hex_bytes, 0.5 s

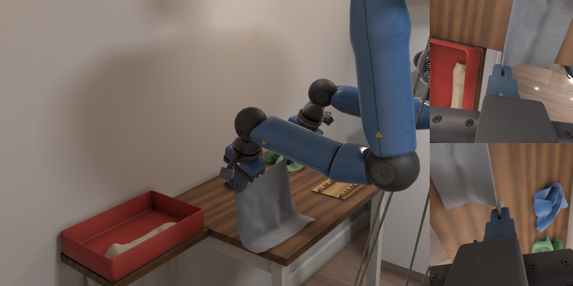R 186 526 1339, -37 91 21, -68 -42 60, 2. L 38 526 1174, -12 87 47, 68 42 -61, 2. Base. Camera 702, -2 33 94, 100 5 0

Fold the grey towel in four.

7C88C49F3800800800FFF7847399E7800800800FD3800800800
